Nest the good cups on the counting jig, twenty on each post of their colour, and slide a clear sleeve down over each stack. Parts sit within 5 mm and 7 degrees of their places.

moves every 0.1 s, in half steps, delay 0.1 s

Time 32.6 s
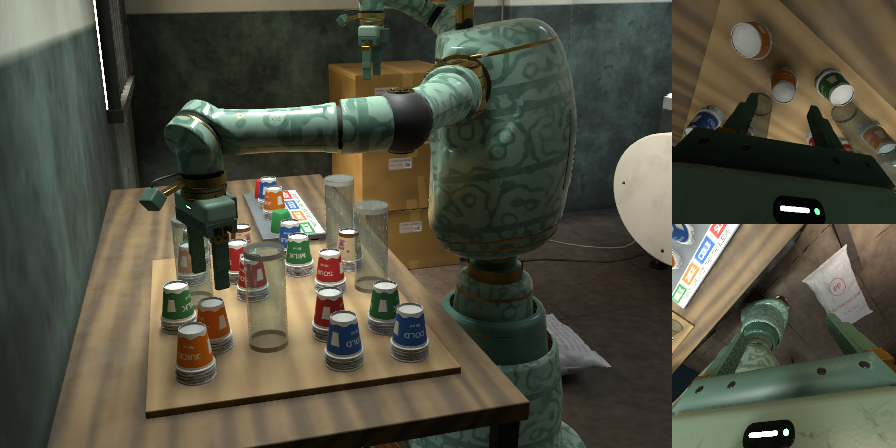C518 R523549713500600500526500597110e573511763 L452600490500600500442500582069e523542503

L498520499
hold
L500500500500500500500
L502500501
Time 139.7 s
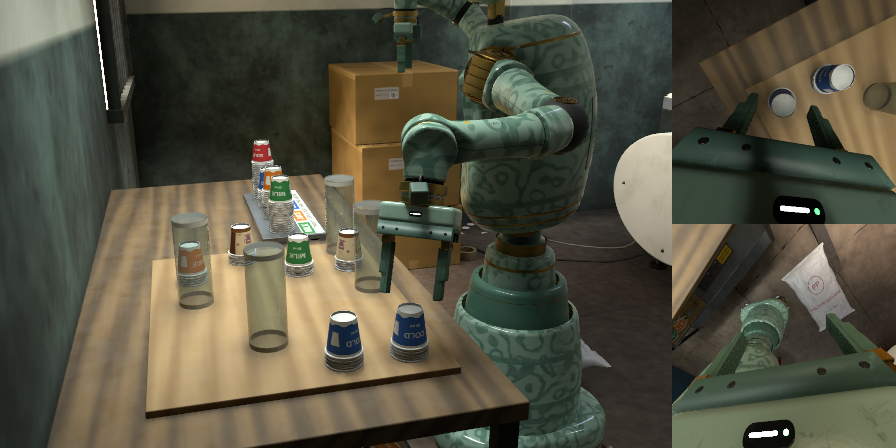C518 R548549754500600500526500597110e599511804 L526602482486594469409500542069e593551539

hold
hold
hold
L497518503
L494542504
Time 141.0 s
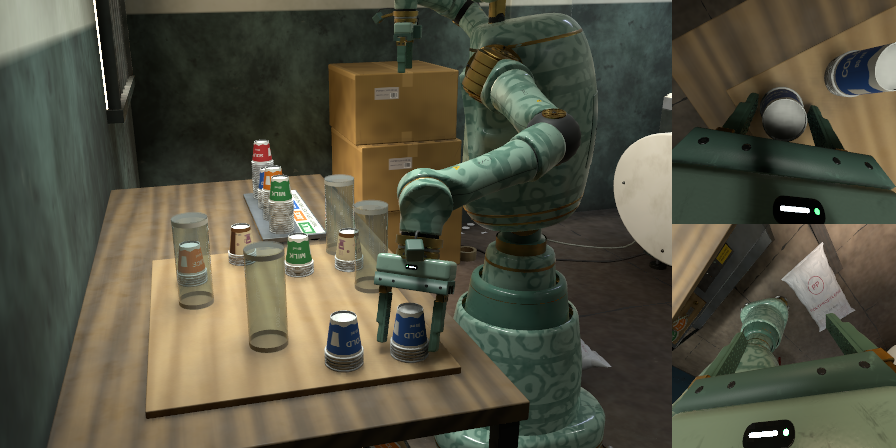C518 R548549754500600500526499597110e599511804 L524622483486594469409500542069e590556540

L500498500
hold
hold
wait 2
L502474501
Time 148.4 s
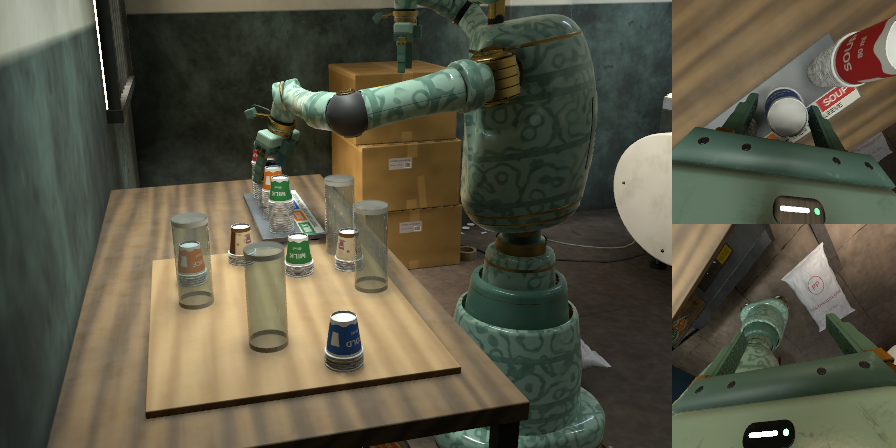C518 R548549754500600500526499597110e599511804 L456601669471594519557500582070e506552594

L508412471500492500500
L511422453500488500500
L514442434500484500500
L518468414499480502500
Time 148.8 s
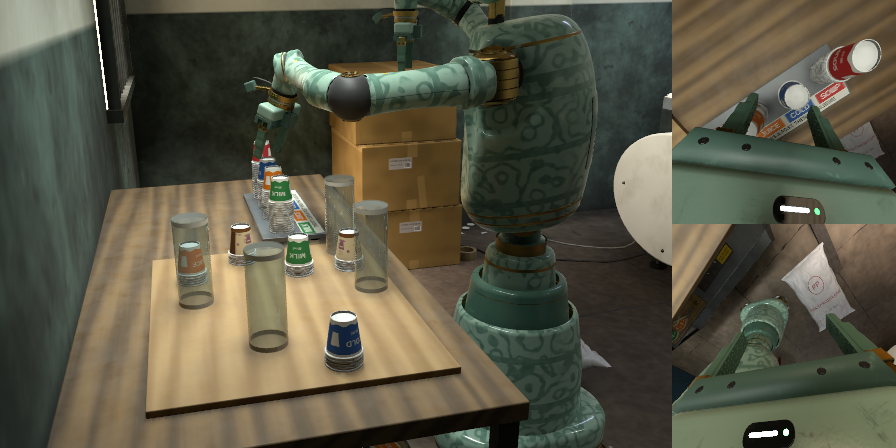C518 R548549754500600500526500597110e599511804 L458585659469594517549501587070e508543586

L522488399499476502500
L525500389499474502500
L526504388499474502500
L524508387497474501500
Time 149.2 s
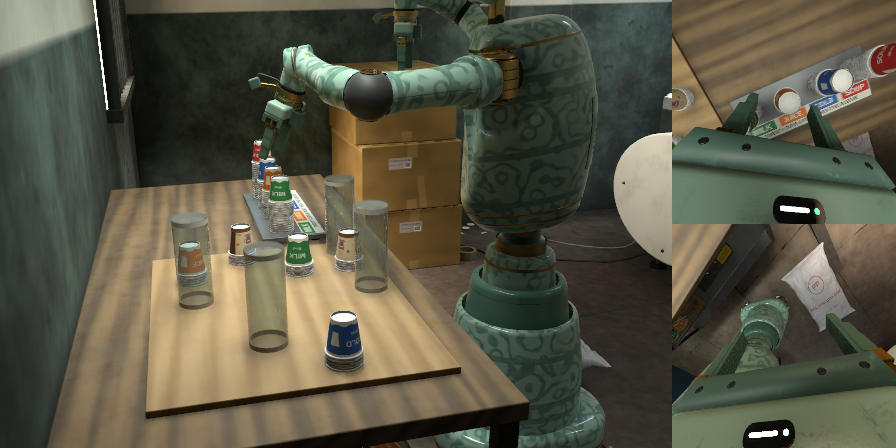C518 R548549754500600500526500597110e599511804 L463584636464593511533502594070e518542568

L524508387497474501500
L526508388498474504500
L526508388498474504500
L526506388499474502500
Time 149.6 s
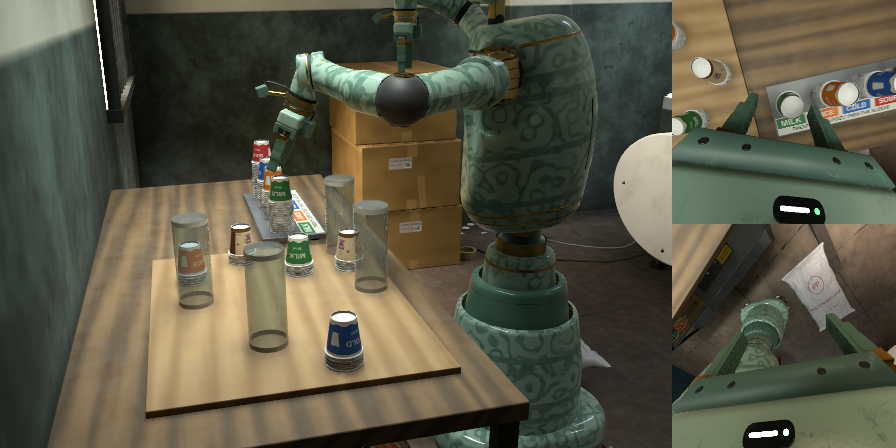C518 R548549754500600500526500597110e599511804 L468586613461592503514503599070e533542554

L526506388499474502500
L526506388497474501500
L526506388497474501500
L526506388498474504500
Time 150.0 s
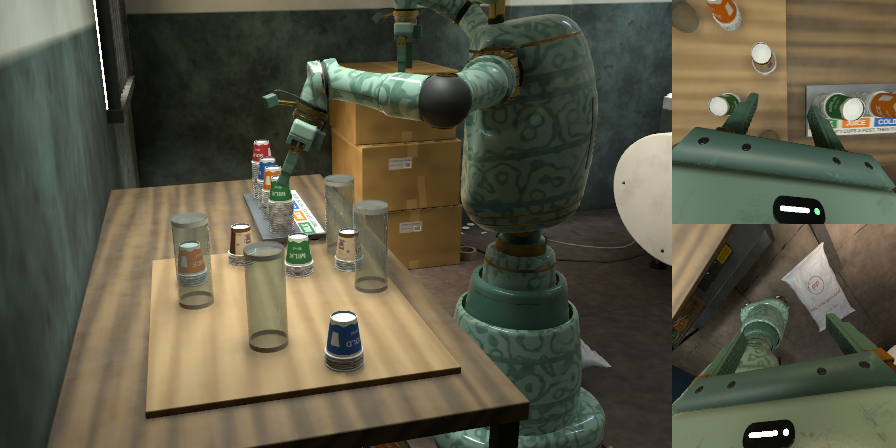C518 R548549754500600500526500597110e599511804 L474587589460591495495504600070e550540544

L526506388498474504500
L526506388498474504500
L528506388498474504500e565500483
L528506388499474502500
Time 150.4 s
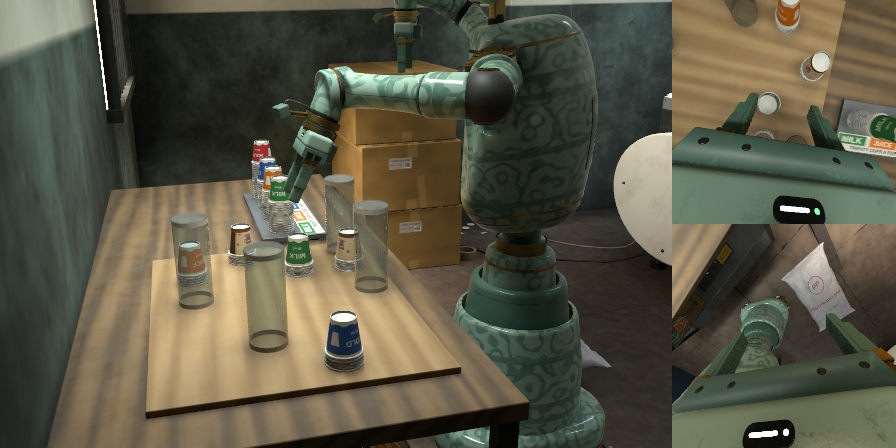C518 R548549754500600500526500597110e599511804 L479589565459590486475504597070e566539539

L527506390499474502500
L527506390498474504500
L527504390498474504500
L528504388497474503500
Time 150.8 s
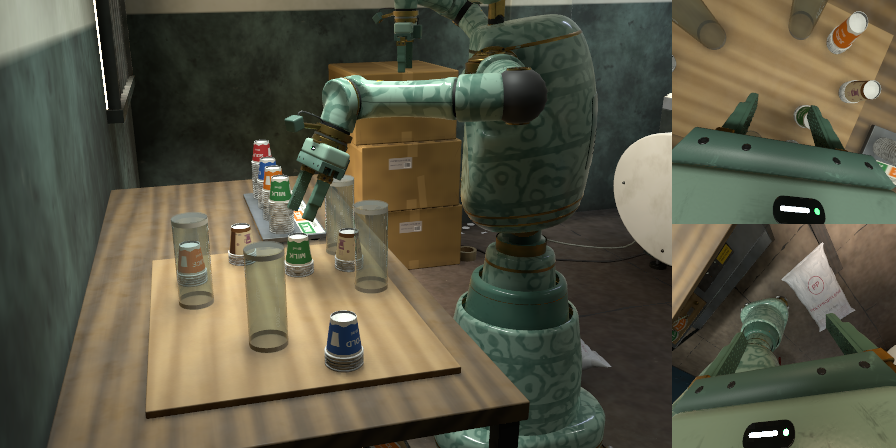C518 R548549754500600500526500597110e599511804 L485591541460589479457503590070e577538537

L528506388497474503500e530504499
L529506391498474504500e526508500
L529504391498474504500e522504500
L530504389498476504500e509504499
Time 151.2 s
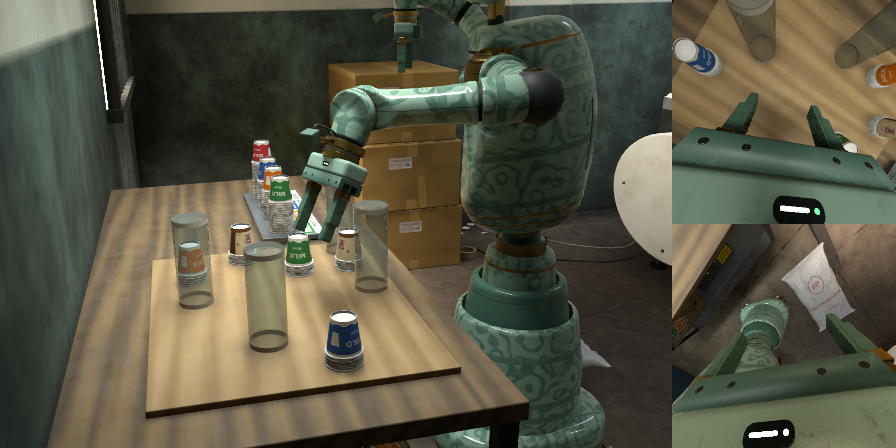C518 R548549754500600500526500597110e599511804 L490592517463588470440502580070e582538537

L527506390498476504500
L527510392498474504500
L528512393498474504500
L527516397497474501500
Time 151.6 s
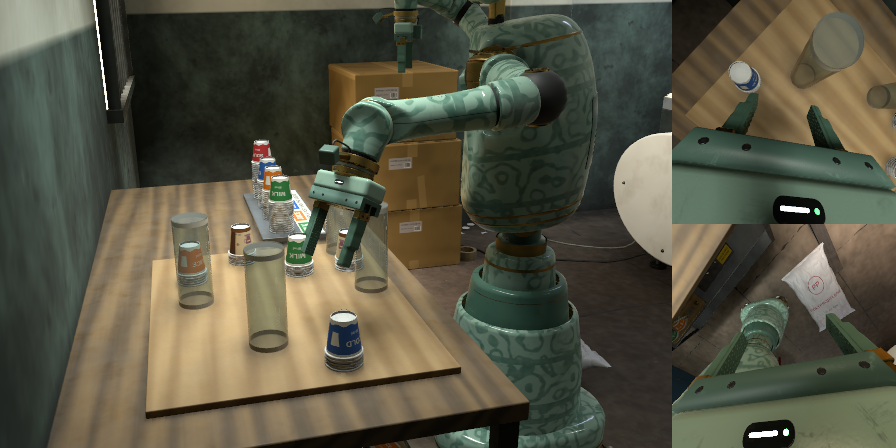C518 R548549754500600500526500597110e599511804 L496594493467587464426500568070e582539537

L526520405497476501500
L519524428498482504500
L513528451498490504500e481514499
L505522476497496501500
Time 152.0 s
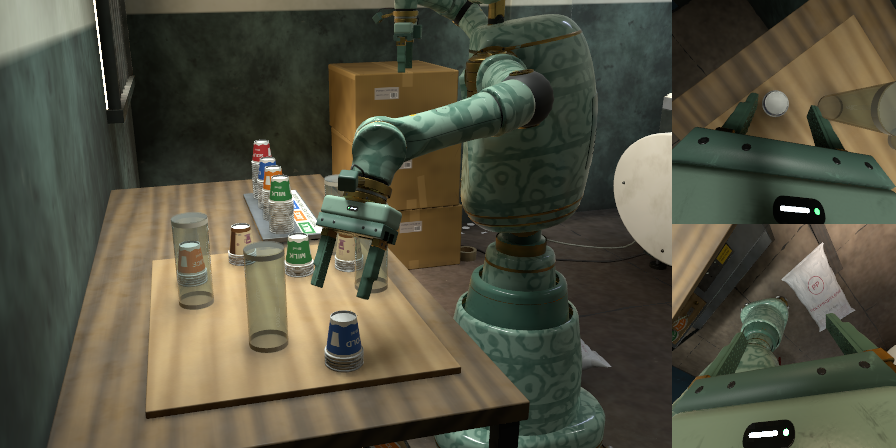C518 R548549754500600500526500597110e599511804 L500600477471587460418500557070e576540537

L500512494498498499500
L499506502
hold
hold
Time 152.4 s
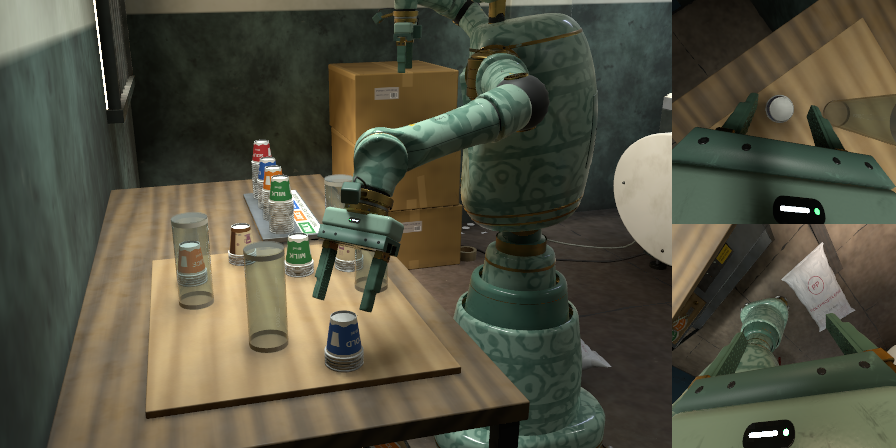C518 R548549754500600500526499597110e599510804 L500602476472587459417500556070e575541537

hold
L497518501
L496542500
L496574500
L497592501
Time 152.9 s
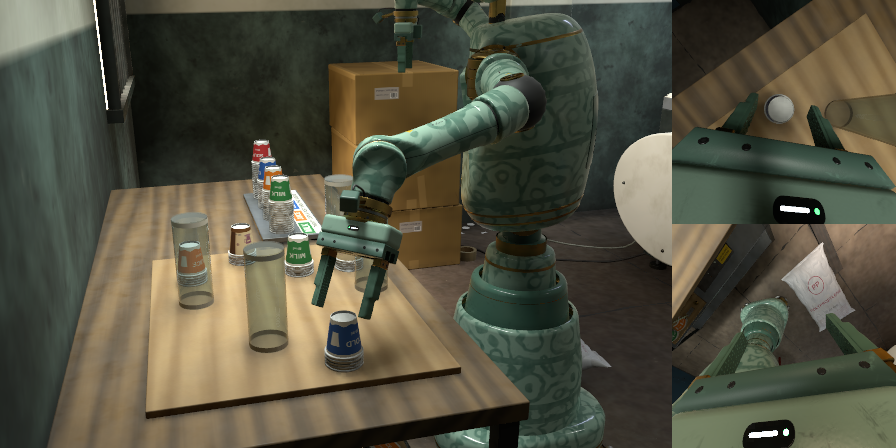C518 R548549754500600500526500597110e599510804 L500608476472587459417500556070e572541538

L500572500
L502540501
L502514501
L502504501
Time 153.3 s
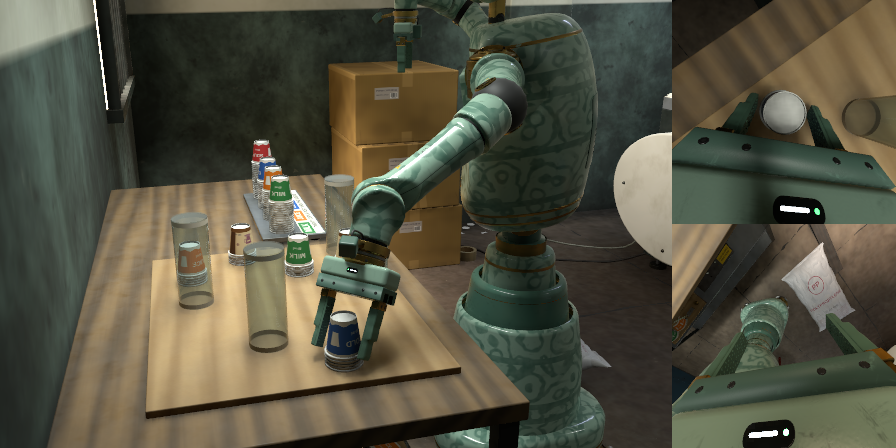C518 R548549754500600500526500597110e599510804 L500622476472587459417500556070e566543539

hold
L500498500500502500484
L500498500
hold
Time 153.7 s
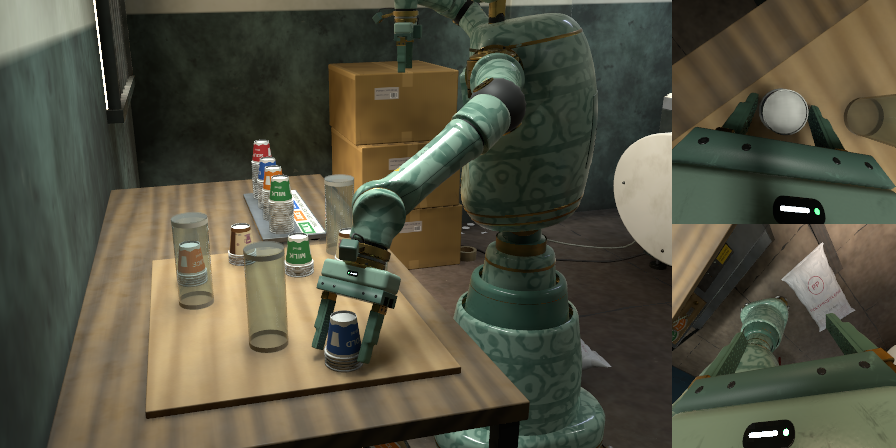C518 R548549754500600501526499597110e599510804 L500622476472587459418500557057e566543539

hold
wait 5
L501500503
hold
hold
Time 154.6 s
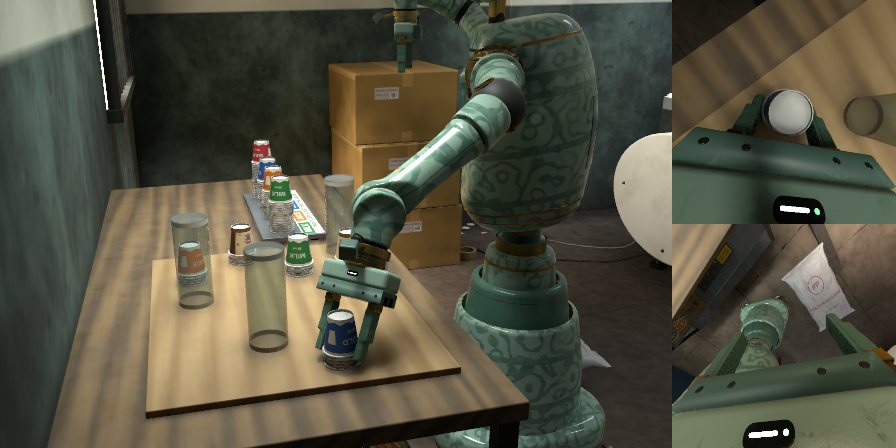C518 R548549754500600501526499597110e599510804 L500622477472587459418500557055e567542539

hold
L500474504
L497446512500502500500
L493428534500508500500e552494495
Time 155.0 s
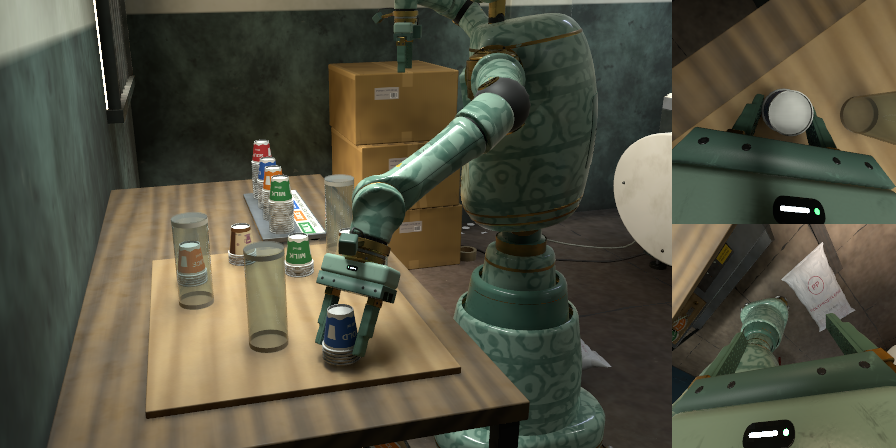C518 R548549754500600501526499597110e599510804 L500617478472587459418500557055e570542538

L486422557500514500500e555492497
L479428578500520500500e550490499
L475442593500524500500e541494499
L473456603500528500500
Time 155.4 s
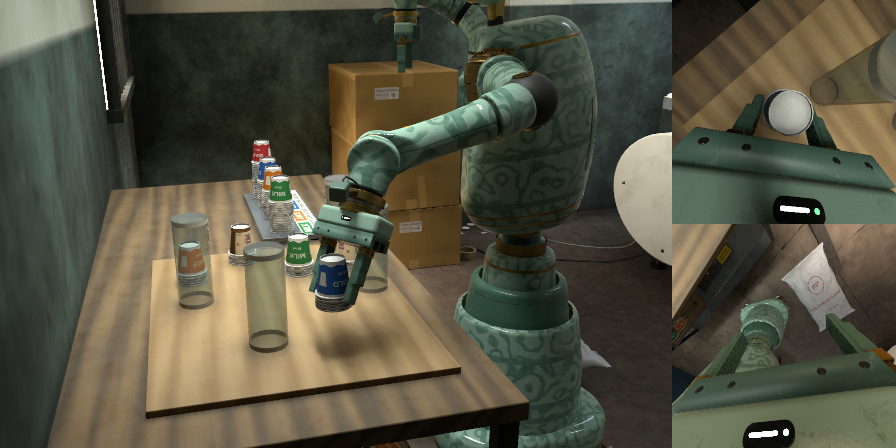C518 R548549754500600501526499597110e598511804 L496602493466586463427501568055e581540537

L472466607502528501500
L472478612503530499500
L469482615503530499500
L470484615503530499500e494502500
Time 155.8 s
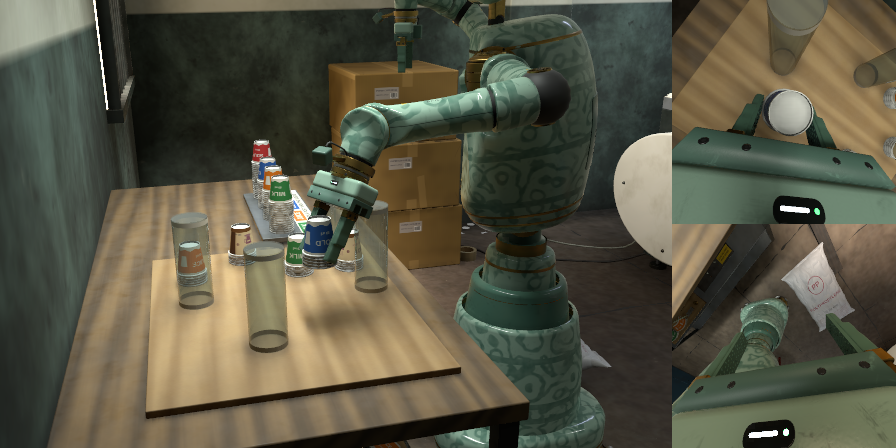C518 R548549754500600501526499597110e599511804 L490596517459586471443501582055e584538537

L470486615502530501500e487504499
L470486617502530501500e478502500
L472486618501530498500e472500499
L472488616501530498500e468502500
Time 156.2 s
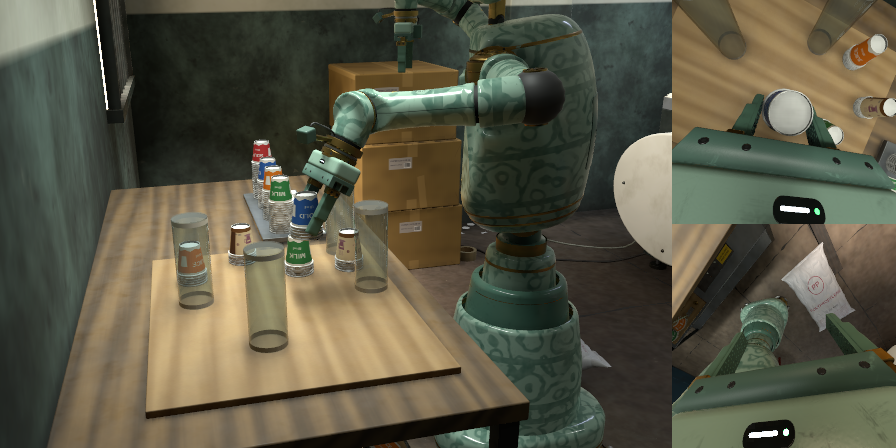C518 R548549754500600501526499597110e599511804 L484592541454586480462501593055e580539537

L470486615503530499500e456504502
L473486614503530499500
L473484614500530500500
L474486617500530500500
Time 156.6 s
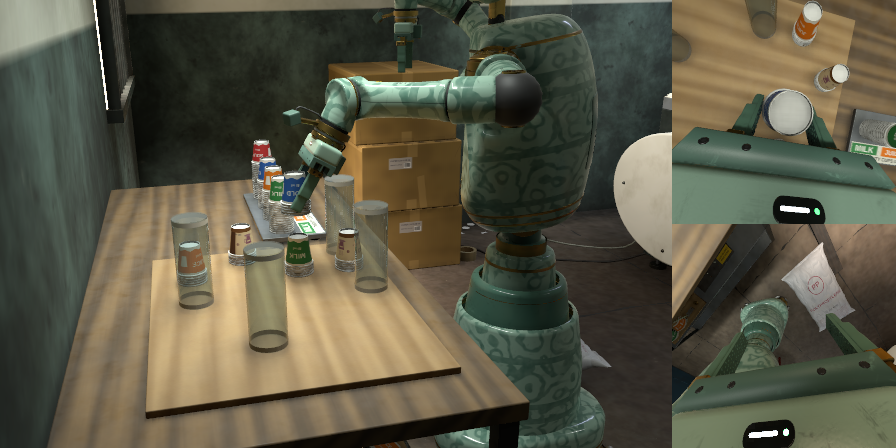C518 R548549754500600501526499597110e599511804 L478589566451587491483501599055e569539538

L472484616502530501500
L473484614502530501500
L476486613500530500500
L476484613500530500500
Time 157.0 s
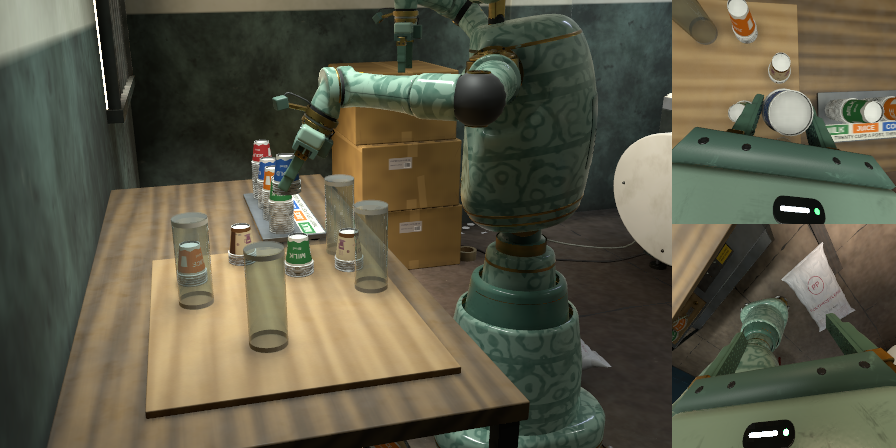C518 R548549754500600501526499597110e599511804 L472586590450587502506501600055e554540542

L475484615503530499500
L475484615502530501500
L476484613500530500500
L476484613500528500500e423496551
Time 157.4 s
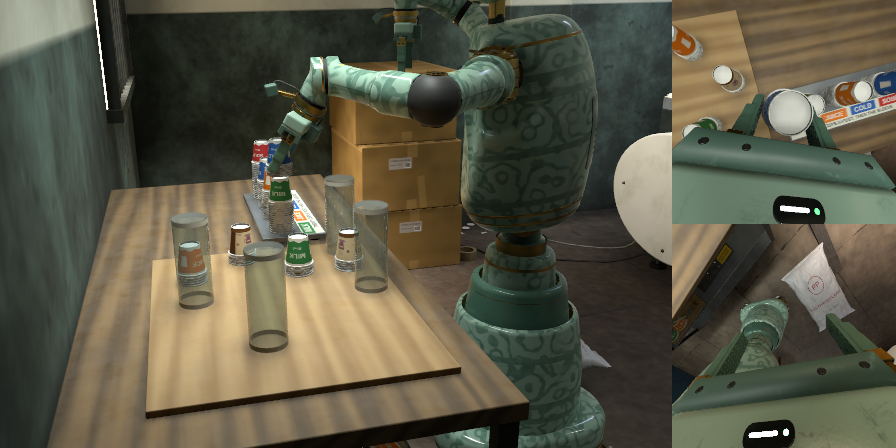C518 R548549754500600501526499597110e599511804 L467583615452587513528501596055e537541550

L477484614502528501500e428492555
L476484613502530501500
L476486613500530500500
L477488614500530500500
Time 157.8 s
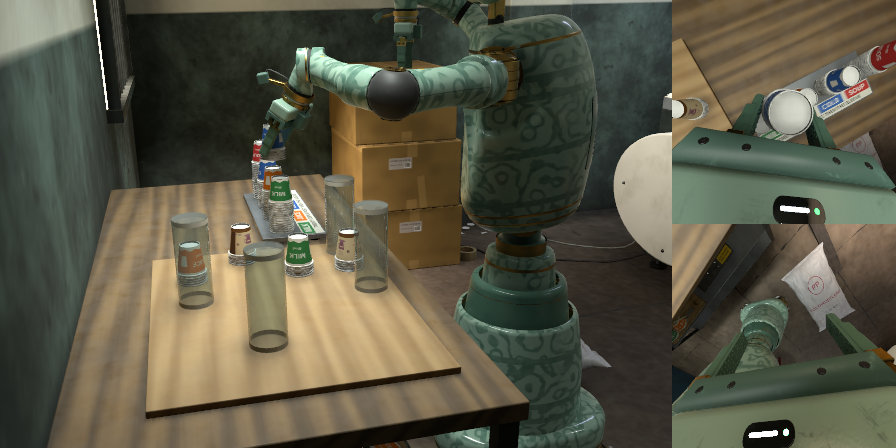C518 R548549754500600501526499597110e599511804 L462580639457587523548500588055e521539564

L478488612502530501500
L480494608502528501500
L481502600501526503500
L484512578501520503500
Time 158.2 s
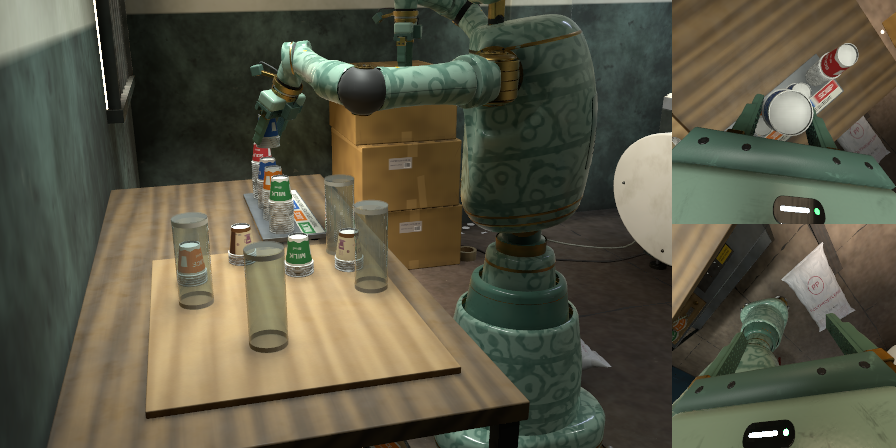C518 R548549754500600501526499597110e599511804 L457579662463587532565500576055e510540581

L490520552502514501500
L495518524
L498512506
L501506498
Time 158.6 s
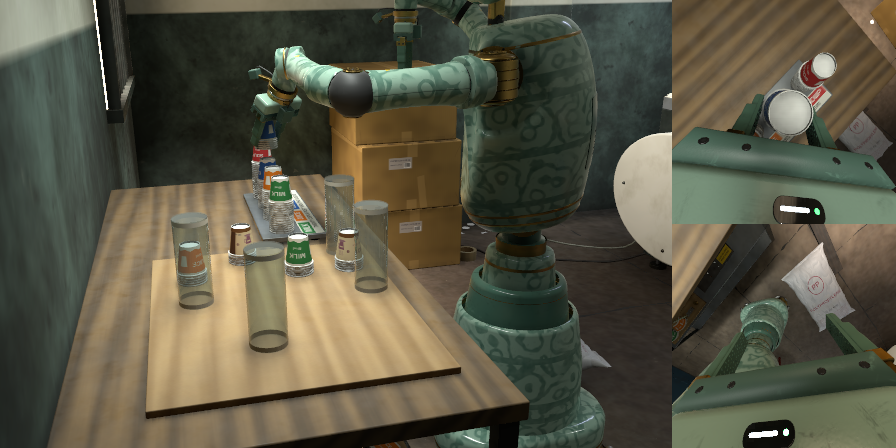C518 R548549754500600501526499597110e599511804 L455582670465587535570500572055e508543587

hold
hold
hold
L503512499
L505530498
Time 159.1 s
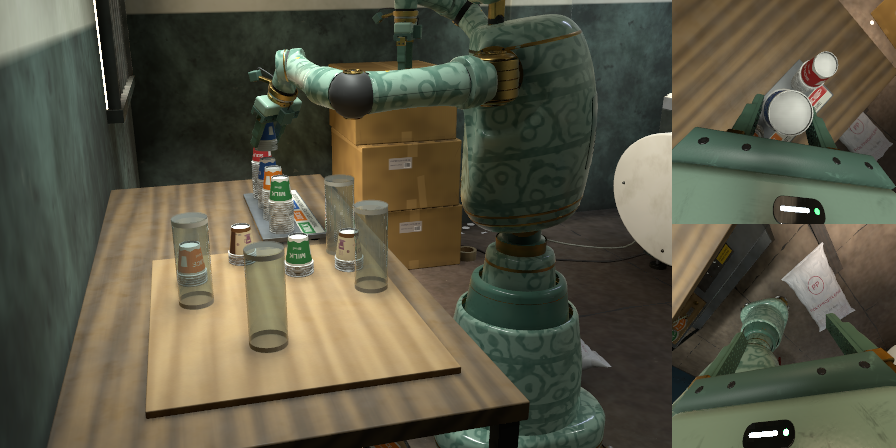C518 R548549754500600500526500597110e599511804 L455583670464587535570500572055e508543587

L505554498
L503568499
L501564498
L501548498
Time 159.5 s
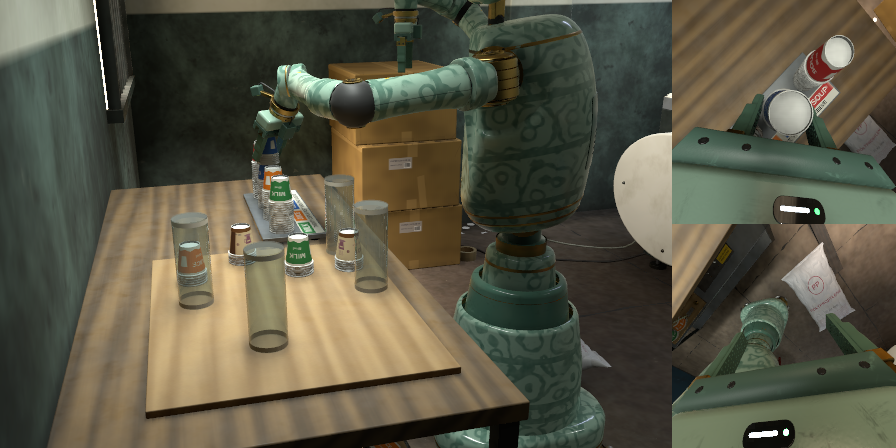C518 R548549754500600500526500597110e599511804 L456595669464587535570500572055e509550586

L503528499
L502512501499500502514
L502504501
hold
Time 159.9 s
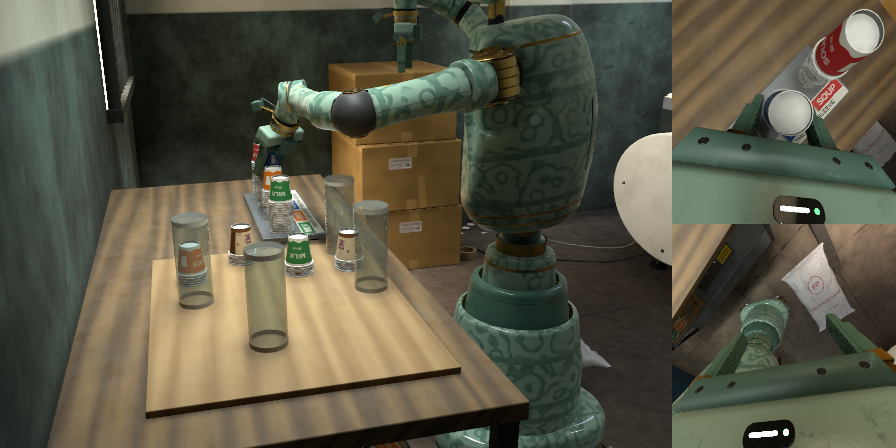C518 R548549754500600500526500597110e599511804 L456601669464587535570500572070e509552586

hold
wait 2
L501474498e498482499
L500448496e497466497
L498424488500496500500
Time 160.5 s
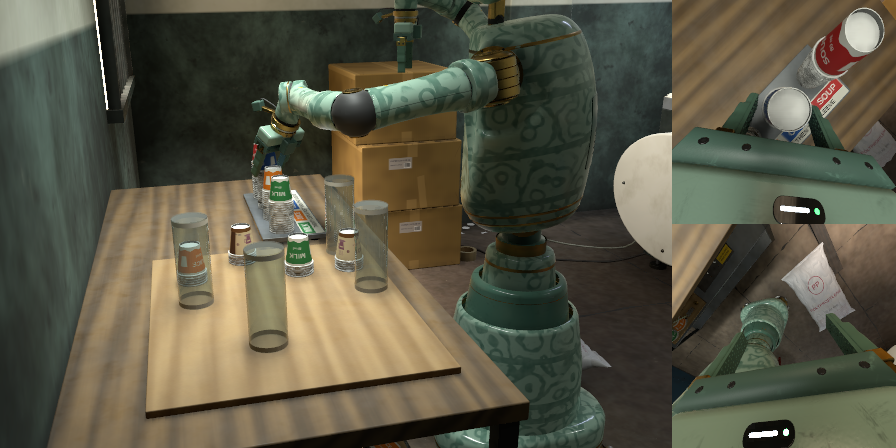C518 R548549754500600500526499597110e599511804 L456597669464586535570500572069e509548586

L494412478501492498500
L490418461500488500500
L487436447500484500500
L484464429500480500500
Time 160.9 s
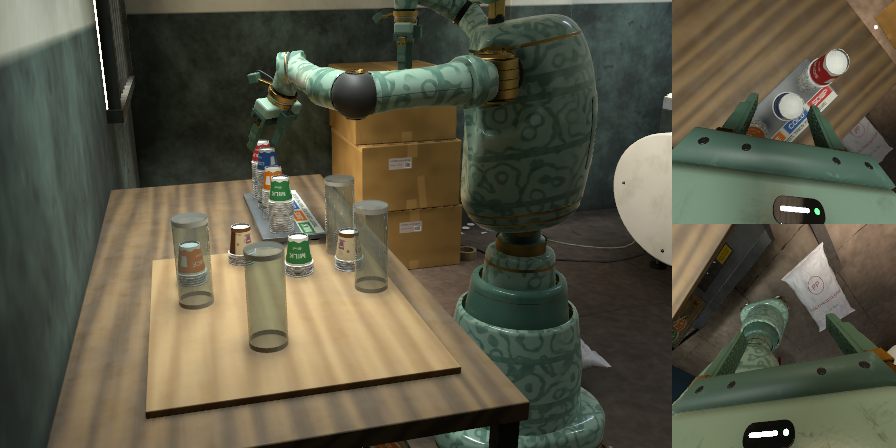C518 R548549754500600500526500597110e599511804 L454581663461586532565500576069e510540581

L480490412500474500500
L476508400500470500500
L476518395498468499500
L474522394498468499500
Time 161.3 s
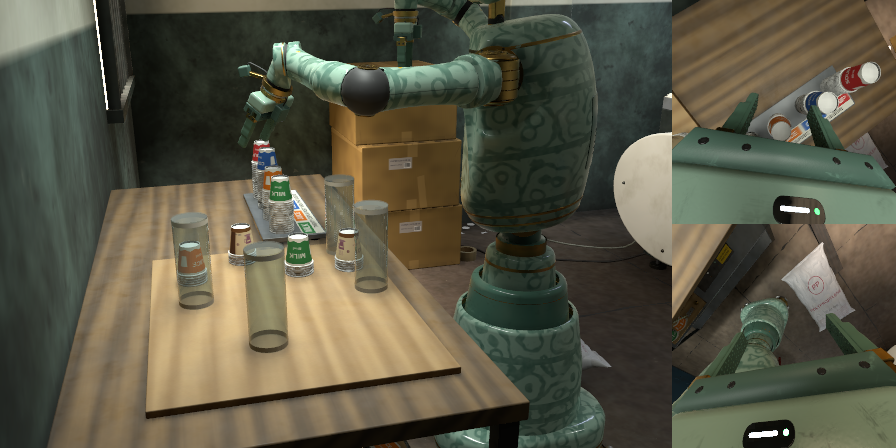C518 R548549754500600500526500597110e599511804 L450579644456586524548500588069e516540571

L475522393500468500500
L476520393500468500500
L476520393500468500500
L476520393500468500500
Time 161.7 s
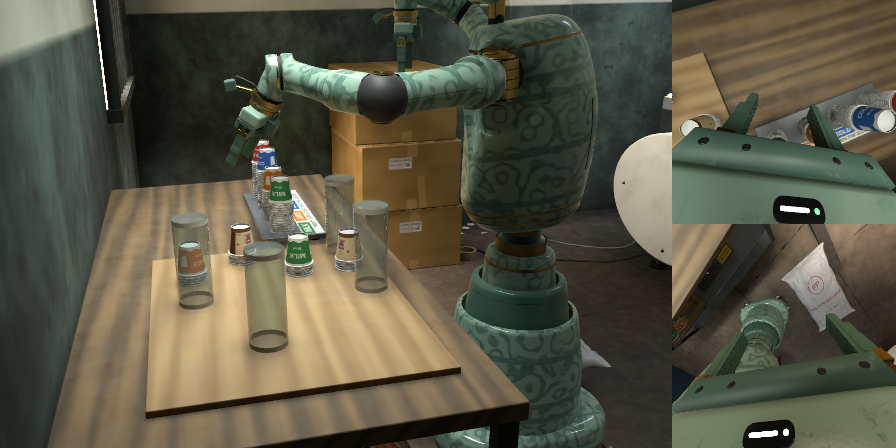C518 R548549754500600500526500597110e599511804 L444584621452587513526500597069e523542563

L477522391498468499500e526498474
L479522392497468501500
L478520394499466502500
L478522394500466500500
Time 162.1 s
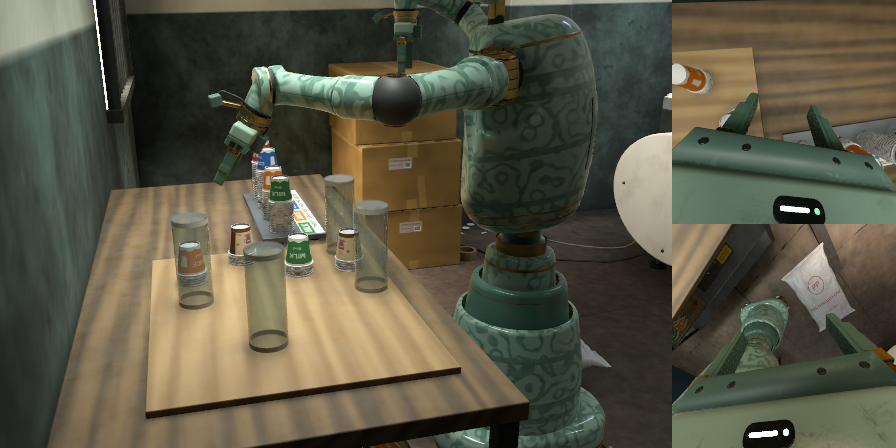C518 R548549754500600500526500597110e599511804 L439589598450587501502500600069e527543558

L478522394500468500500
L479522392499468502500
L479524392497468501500
L479524398498470499500
